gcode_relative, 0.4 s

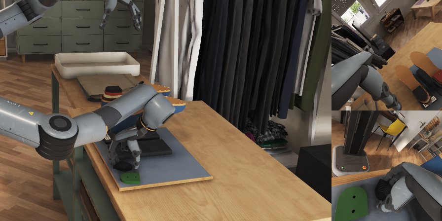R 563 -83 29, 1 -1 -100, -71 70 -2, 60, tips 17 8 123, 27 84 125, 6 85 125, -13 40 67. L 579 170 403, 0 0 -100, -100 0 0, 96, tips 17 13 122, 29 -106 123, 6 -107 125, -18 -107 121. Camera 287 -1422 729, 26 90 -36, 96 -26 7

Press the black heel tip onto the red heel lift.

T1 G91 G1 X0.0 Y0.0 Z0.0 A0.0 B0.0 C0.0 S48.9
T1 M100 (thumb) -0.2 5.6 0.0
T1 M100 (index) -0.4 -4.2 0.0
T1 M100 (middle) 0.0 -5.6 -0.2
